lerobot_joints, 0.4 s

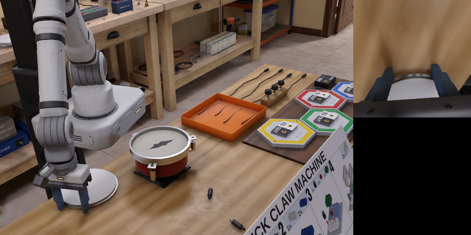R joints 65 32 115 0 33 16, 264 -433 17, 0 0 -100, -99 -16 0, 60. Torso joints 419. Base. Camera 823 -1017 673, -35 80 -48, 93 37 -5
{"j1.pos": 64.8, "j2.pos": 31.9, "j3.pos": 114.9, "j4.pos": 0.0, "j5.pos": 33.0, "j6.pos": 16.1, "grip.pos": 54, "t1.pos": 419.3, "forward.pos": 0.0, "left.pos": 0.0, "turn_left.pos": 0.0}

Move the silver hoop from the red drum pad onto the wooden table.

{"j1.pos": 64.6, "j2.pos": 31.4, "j3.pos": 115.9, "j4.pos": 0.1, "j5.pos": 32.7, "j6.pos": 16.1, "grip.pos": 54, "t1.pos": 419.3, "forward.pos": 0.0, "left.pos": 0.0, "turn_left.pos": 0.0}
